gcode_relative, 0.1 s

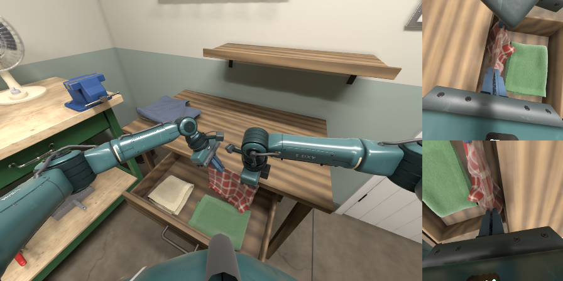R 440 -123 792, 12 -16 -98, 90 -41 17, 3. L 494 -11 797, -10 -56 -82, -90 40 -17, 3. Base. Head 3 40. Camera 114 4 1251, 76 4 -64, 5 -100 0

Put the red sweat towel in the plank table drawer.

T1 G91 G1 X-0.7 Y0.6 Z-3.2 A-0.2 B-0.5 C-0.2 S4.9
T2 G91 G1 X-0.2 Y0.3 Z-3.2 A-0.3 B-0.4 C0.0 S0.3
